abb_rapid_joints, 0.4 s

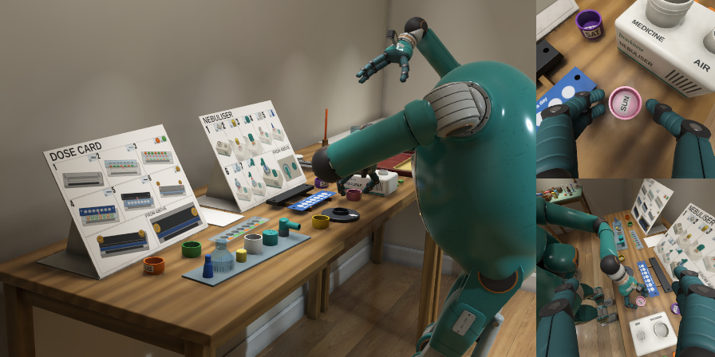R joints 20 78 38 127 130 -83 75, 311 -244 379, 24 77 -60, 94 -34 -6, 126, tips 0 -75 146, 12 74 147, -12 74 147. L joints 73 12 -73 102 -142 71 -49, 362 -201 35, 28 -49 -83, -87 -49 -1, 56, tips 0 37 145, 12 -36 147, -12 -36 147. Torso joints 465. Base. Camera -159 1811 602, 36 -90 -25, -92 -38 3
T_ROB_R: MoveAbsJ [19.5,77.7,38.4,126.7,130.0,-83.0,75.0], vmax, fine, tool0;
T_ROB_R: g_MoveTo 126.1;
T_ROB_R: Set_thumb [0.0,-74.9,145.6];
T_ROB_R: Set_index [11.5,73.6,146.7];
T_ROB_R: Set_middle [-11.5,73.6,146.7];
T_ROB_L: MoveAbsJ [73.2,12.4,-72.5,102.2,-142.1,70.6,-48.8], vmax, fine, tool0;
T_ROB_L: g_MoveTo 56.0;
T_ROB_L: Set_thumb [0.0,36.7,145.3];
T_ROB_L: Set_index [11.5,-36.3,146.6];
T_ROB_L: Set_middle [-11.5,-36.3,146.6];
Set_torso [464.9];
Set_base [0.0,0.0,0.0];

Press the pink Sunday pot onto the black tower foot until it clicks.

T_ROB_L: MoveAbsJ [72.4,12.1,-73.4,101.0,-143.1,69.2,-48.9], vmax, fine, tool0;
T_ROB_L: g_MoveTo 53.1;
T_ROB_L: Set_thumb [0.0,33.5,145.2];
T_ROB_L: Set_index [11.5,-32.5,146.3];
T_ROB_L: Set_middle [-11.5,-32.5,146.3];
